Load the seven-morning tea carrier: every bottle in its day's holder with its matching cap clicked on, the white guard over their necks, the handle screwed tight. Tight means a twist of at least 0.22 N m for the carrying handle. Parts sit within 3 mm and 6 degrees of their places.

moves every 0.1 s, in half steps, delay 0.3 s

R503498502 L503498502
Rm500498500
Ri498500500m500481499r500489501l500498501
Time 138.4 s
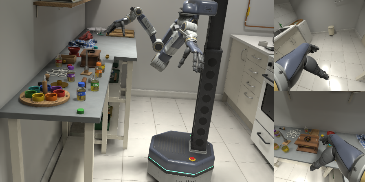C520 R473583785486581443401491513096t515488623i521606624m504606625r487607622l472604602e554606817 L573589600471591470449512585096t515512623i521394624m504394625r487393622l472396602e547605679

Ri496500500m500456485r500458494l502476507
Ri495500500m502444462r502436467l506446496
Ri496500500m502457456r503447447l507438468
Rm502480467r502475452l504460454
Rl502486464
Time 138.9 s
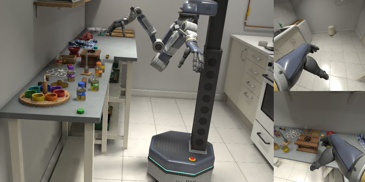C520 R473583785486581443401491513087t515488623i518605624m504575619r487580621l473591608e554606817 L573589600471591470449512585096t515512623i521394624m504394625r487393622l472396602e546605679

Rm500498493r500500493
Rm500500495r500500498l501500497
Rl501500498e501498514
Rr500500499l501500498e502496538
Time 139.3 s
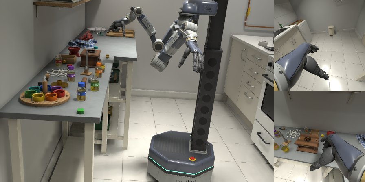C520 R473583785486581443401491513071t515488623i515605624m506543578r490540568l478538565e554606817 L573589600471591470449512585096t515512623i521394624m504394625r487393622l472396602e546605679

Re502492554
Rl500500498e501490558
Re501486558
R502500501e501482558
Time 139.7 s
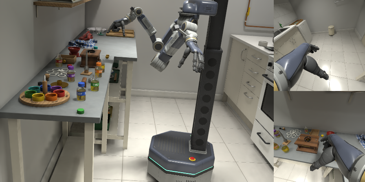C520 R473583785486581443401491513072t515488623i515605624m506544574r490540567l479538562e555605821 L573589600471591470449512585096t515512623i521394624m504394625r487393622l472396602e547605679

Rl500501499e503478559
Re503474559
Re504470558
Re504466558
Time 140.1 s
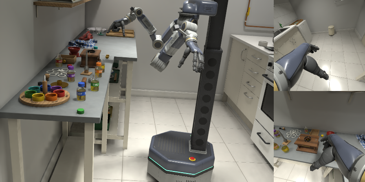C520 R473583785485581443401491513072t515488623i515605624m506544574r490540566l479538561e555602834 L573589600471591470449512585096t515512623i521394624m504394625r487393622l472396602e546605679

Re503460559
Re502454557
Re502456549 L502498501
hold
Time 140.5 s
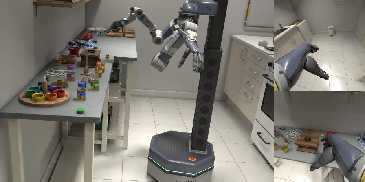C520 R473583785485581443401491513072t515488623i515605624m506544574r490540566l478539560e555595846 L573589601471591470449512585096t515512623i521394624m504394625r487393622l472396602e547605679

R503500502
hold
hold
R492500509
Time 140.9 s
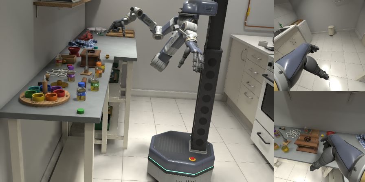C520 R473583785485581443401491513072t515488623i515605624m506544574r490540566l478539560e556587856 L573589601471591470449512585096t515512623i521394624m504394625r487393622l472396602e546605679

R480504519t500504501i500491501e500492504
R462520531494504499500t500512501i500483501e502500501
R443540544489508499500t500511501i500484501e504512493
R431550548488510498500t500513500i500487500e500514488
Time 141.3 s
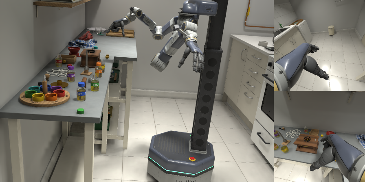C520 R472583786486581443401491513071t515488623i515605624m506544574r490540566l478539560e556588856 L573589600471591470449512585096t515512623i521394624m504394625r487393622l472396602e546605679

R427552551486512497500t500512500e495510485
R426554552485512498500t500513500i500494500e489506482
R426554552484512500500t500505500i500495500e484502479
R430552550485512498500t501516499i501482498m500500498r500501498l501500498
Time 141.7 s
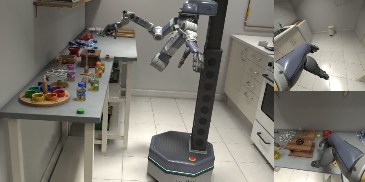C520 R458592795484577438402495519048t515502624i515586625m506544574r490540566l478539560e556589855 L573589601471591470449512585096t515512623i521394624m504394625r487393622l472396602e546605679

R437548542487510499500t500502500i500497500m501500500r500501500l501500500
R456536528493508501500t501515499i501488499m500500499r500500498l500500498
R476526514497506501500t499495500i499509501m500500501r500500501l500500501
R491512504
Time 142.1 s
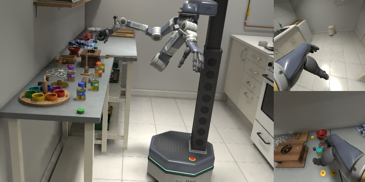C520 R441603806480569431404500527028t516515624i516573625m506544573r490540565l479539559e553589851 L573589601471591470449512585096t515512623i521394624m504394625r487393622l472396602e546605679

Rm500500501
hold
hold
hold
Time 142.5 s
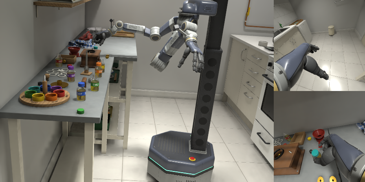C520 R436609808478567429405500530031t515515624i515579625m506544574r490540566l479539560e550588847 L573589600471591470449512585096t515512623i521394624m504394625r487393622l472396602e546605679

R502498501
R502504497
R500516491
R501526487t500506500i500495500
R499528486
R499522490i500495500
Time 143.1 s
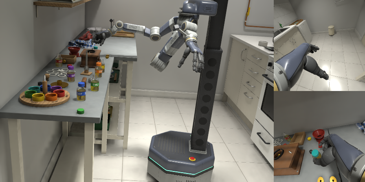C520 R436609808478567430405500530034t515513624i515581625m506544574r490540566l479539560e550588847 L573589601471591470449512585096t515512623i521394624m504394625r487393622l472396602e546605679

R502508497t500504500i500495500
R504500500499500502500t500503500i500495500
R503498502t500503500i500495500
Rt500503500i500495500
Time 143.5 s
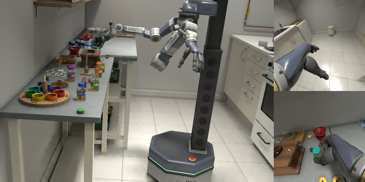C520 R435615805478567430405500530027t515518624i515576625m506544574r490540566l479539560e549590845 L573589600471591470449512585096t515512623i521394624m504394625r487393622l472396602e546605679

Rt500504500i500495500
Ri500495500
Rt500504500i500495500
Rt500504500i500495500
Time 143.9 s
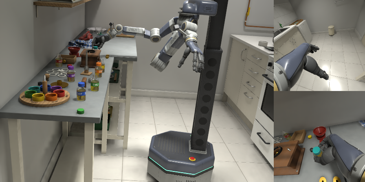C520 R435615805478567429405500530021t515521624i515571625m506543574r490540566l479539560e550591845 L573589601471591470449512585096t515512623i521394624m504394625r487393622l472396602e546605679

Rt500504500i499500500
Rt501506499i501492498m500500499r500500499l500500499
Rt501514497i502484495m500500497r500500497l500500497
Rt502520494i504477492l501500497
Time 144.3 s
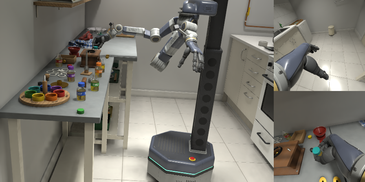C520 R435615805478567429405500530016t515524624i515567626m506543574r490540566l479539560e550591845 L573589601471591470449512585096t515512623i521394624m504394625r487393622l472396602e546605679

Rm500500497r500500497
Rt502522493i504478492m500500497r500500497l501501497
R504496500m500500497
Rm500500497r500500497
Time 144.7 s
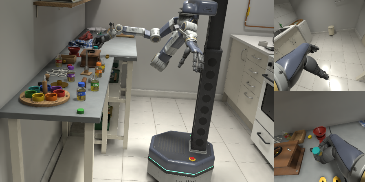C520 R435615805478567429405500530013t515526624i515565625m506544572r490540564l479539557e550591845 L573589601471591470449512585096t515512623i521394624m504394625r487393622l472396602e546605679

R503496502i502478492m500500497r500500497l500500498
hold
Rt503520494m500500497r500501497l500500498
R503496502
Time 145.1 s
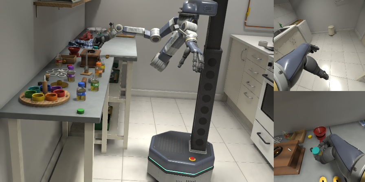C520 R436615805478567429405500530012t515527624i517565625m506544568r490540561l479540555e550591845 L573589601471591470449512585096t515512623i521394624m504394625r487393622l472396602e546605679

R504484500
R509468496t503521494m500501498r500501499l500501499
R526450478e508494518
R547438458
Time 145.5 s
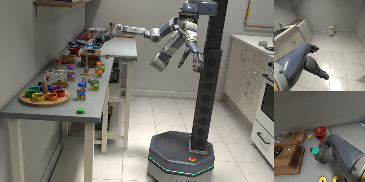C520 R436615805478567429405500530013t515527624i516565625m506544565r490541557l479540552e550591845 L573589601471591470449512585096t515512623i521394624m504394625r487393622l472396602e546605679

R560432447500502500500r499501499l500501499
R565432443
R566432441
R565432443500500500500
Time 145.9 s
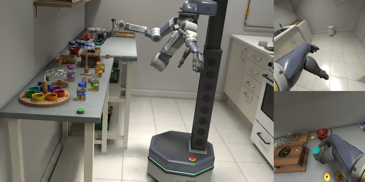C520 R441605800477567429405500530013t515527624i516565625m506545563r490542557l478541552e552591848 L572589601471591470449512585096t515512623i521394624m504394625r487393622l472396602e547605679

R565430443498502499500e492490502
R565430443e484482500
R565430443500500500500e478478494
R565432443500500500500e472474489
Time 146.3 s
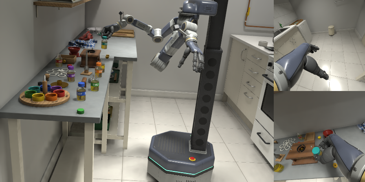C520 R455590788476567430405499532013t515526624i516565625m506545563r490542556l478542551e554592850 L573589600471591470449512585096t515512623i521394624m504394625r487393622l472396602e547605679

R562434443500502500500e467470486
R556440449e466468483
R542460462
R527482476
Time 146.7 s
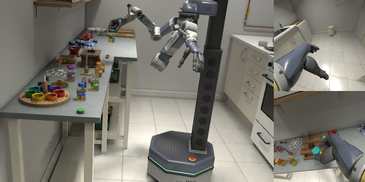C520 R469575775475567430406500533013t515526624i516565625m506545563r490542556l478542551e550588849 L573589600471591470449512585096t515512623i521394624m504394625r487393622l472396602e546605679

R514494492t504521494r500501500
R507496499
hold
hold
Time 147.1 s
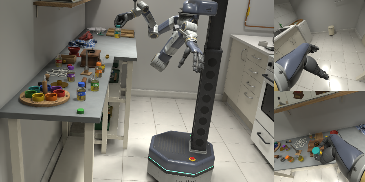C520 R478567766474567430406500534013t515526624i516565625m506545563r490542556l478542551e545584846 L573589600471591470449512585096t515512623i521394624m504394625r487393622l472396602e546605679

hold
B502504501
B504510502
B507517504
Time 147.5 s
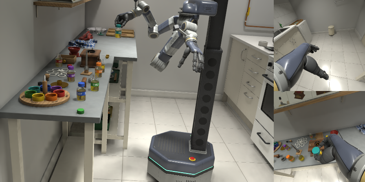C520 R479566766475567430406500534013t516526624i516565625m506545563r490543556l478542551e545583846 L573589600471591470449512585096t515512623i521394624m504394625r487393622l472396602e546605679

B510524506
B513531508
B515537509
B518543510
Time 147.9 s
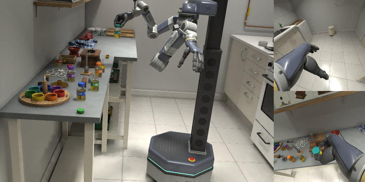C520 R477566762475567430406500533013t516526624i516565625m506545563r490543556l478542551e542583842 L572589597471591470449512585096t515512623i521394624m504394625r487393622l472396602e545605675

B520548511
B521553512
B522557513
B524560514
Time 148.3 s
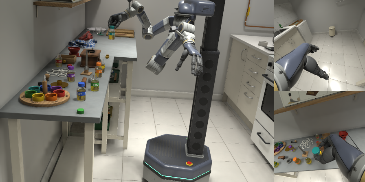C520 R467566743477567429405500531013t516526624i516565625m506545563r490543556l478542551e531583825 L567589581472591469446512583096t515512623i521394624m504394625r487393622l472396602e538605658

B525562515
B526564516
B527565516
B527565515
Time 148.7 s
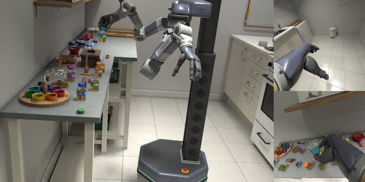C520 R454566714480567429404500527013t516526624i516565625m506545563r490543556l478542551e515583799 L560589556474591468443512581096t515512623i521394624m504394625r487393622l472396602e528605632

B526565515
B525563515
B525561515
B524558514
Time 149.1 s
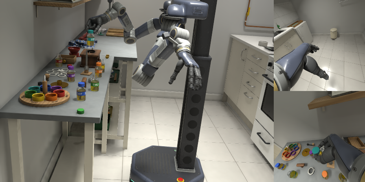C520 R440566680483567428403500522013t516526624i516565625m506545563r490543556l478542551e497583767 L554589527475591467439512578096t515512623i521394624m504394625r487393622l472396602e519605602

B522554513
B520550512
Ri502479493 B518545511
B516540509
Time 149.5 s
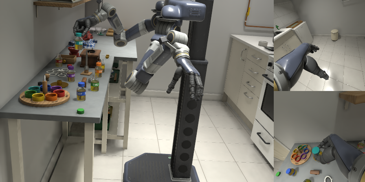C520 R429566647487567427402500518013t516526624i516565625m506545563r490543556l478542551e482583737 L550589499477591466436512576096t515512623i521394624m504394625r487393622l472396602e511605572

B514534508
B512527506
B509520505
B505513503
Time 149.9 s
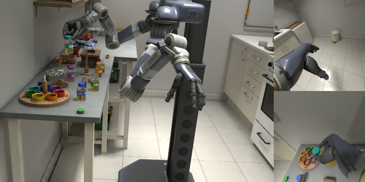C520 R422566622489567427401500514013t516526624i515565625m506545563r490543556l478542551e472583714 L547589478478591465433512573096t515512623i521394624m504394625r487393622l472396602e506605550

B502507502
Rt501521493
hold
hold
